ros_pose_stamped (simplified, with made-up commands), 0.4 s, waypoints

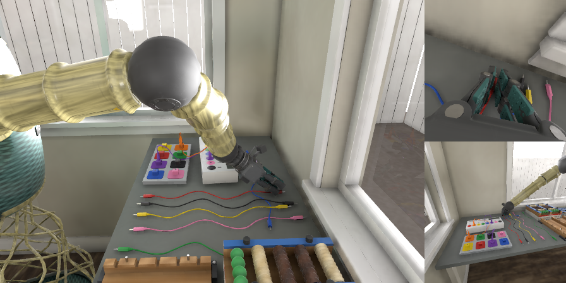R 898 -268 30, 73 -23 -64, -30 -95 0, 11. Camera 391 -962 574, 34 85 -41, 93 -38 -2
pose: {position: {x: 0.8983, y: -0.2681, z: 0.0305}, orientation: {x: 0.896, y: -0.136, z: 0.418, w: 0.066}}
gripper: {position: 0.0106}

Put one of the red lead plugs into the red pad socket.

pose: {position: {x: 0.8965, y: -0.2654, z: 0.0733}, orientation: {x: 0.896, y: -0.136, z: 0.418, w: 0.066}}
gripper: {position: 0.0000}
